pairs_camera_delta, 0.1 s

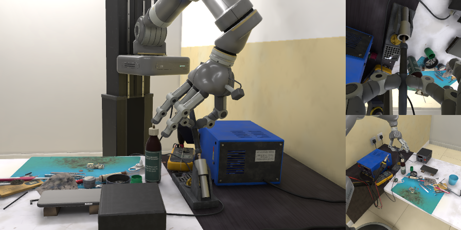R 54 28 821, -33 87 37, -84 -9 -54, 7, tips 0 -16 158, 30 94 176, 0 14 160, -30 94 176. Camera 360, 3 -98 -19

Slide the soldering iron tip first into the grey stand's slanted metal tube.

position x=+4 y=+6 z=-2 rotation rx=-0.4 ry=+0.4 rz=+1.5 grip=-7 thumb thumb_x=+0 thumb_y=+5 thumb_z=-3 index index_x=+0 index_y=-1 index_z=+0 middle middle_x=+0 middle_y=-10 middle_z=-5 ring ring_x=+0 ring_y=-1 ring_z=+0
